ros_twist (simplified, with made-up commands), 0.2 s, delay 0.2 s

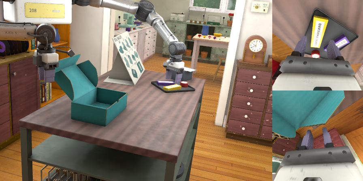R 485 -177 1032, 0 0 -100, 100 8 0, 30. L 461 594 932, -1 0 -100, -100 -1 1, 62. Base. Camera 1555 -657 1371, -71 63 -31, 64 76 8

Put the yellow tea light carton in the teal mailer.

right_twist: {linear: {x: 0.000, y: 0.000, z: 0.000}, angular: {x: 0.00, y: 0.00, z: 0.00}}
right_gripper: {position: 0.030}
left_twist: {linear: {x: -0.001, y: 0.000, z: -0.056}, angular: {x: 0.00, y: 0.00, z: 0.00}}
left_gripper: {position: 0.062}
cmd_vel: {linear: {x: 0.000, y: 0.000}, angular: {z: 0.00}}
